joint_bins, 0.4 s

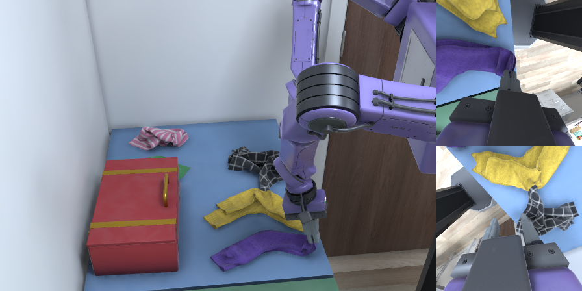R joints 121 18 36 125 -73 -46 28, 354 -106 119, 0 -1 -100, 96 -28 0, 48. L joints 110 14 32 115 -54 -46 -14, 313 119 58, -28 5 -96, -95 12 28, 3. Torso joints 826. Base. Camera 435 950 890, 10 -82 -57, -99 -11 -2

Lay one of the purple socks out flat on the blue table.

128 127 128 128 129 128 128 131 127 128 128 126 133 125 124 1 128 128 128 128
